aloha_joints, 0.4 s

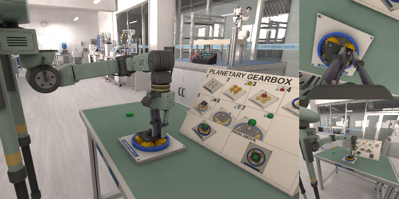R joints -9 94 82 108 84 96 60, 563 -338 63, 0 0 -100, 35 -94 0, 18. Torso joints 617. Base. Camera 232 -858 354, 47 84 -27, 87 -49 0
[-0.157, 1.644, 1.435, 1.879, 1.461, 1.675, 1.056, 0.15, 0.617, 0.000, 0.000, 0.000]

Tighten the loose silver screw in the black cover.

[-0.147, 1.654, 1.452, 1.860, 1.453, 1.657, 0.367, 0.15, 0.620, 0.000, 0.000, 0.000]
